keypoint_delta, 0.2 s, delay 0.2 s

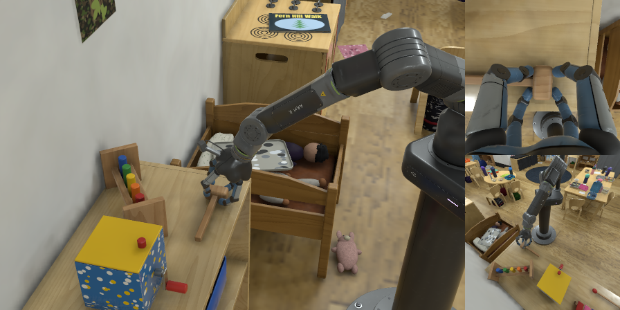R -43 979 1183, -41 90 15, 78 27 57, 45, tips 0 -31 146, 31 2 146, 1 30 146, -31 -2 146. Camera 1007, 0 59 81, 100 0 0

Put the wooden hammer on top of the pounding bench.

R485436500514504510484495489t500511496i484493494m497485494r516505494
